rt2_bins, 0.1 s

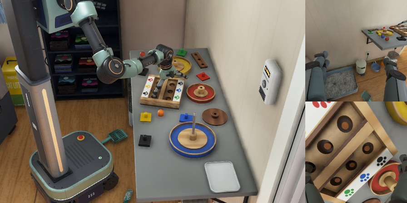R 420 -453 36, 21 -1 -98, 98 -7 21, 126, tips 0 -102 125, 12 99 131, -12 100 130. L 516 335 138, 61 -72 -34, -78 -62 -8, 126, tips 0 75 145, 12 -74 147, -12 -74 147. Base. Camera -654 -1602 1213, 50 60 -63, 77 -64 0

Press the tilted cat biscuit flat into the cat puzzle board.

0 128 128 128 128 128 128 0 128 128 128 128 128 128 128 128 128 128 128 128 128 128 128 0 128 128 128 128 128 128 128 128 128 128 128 128
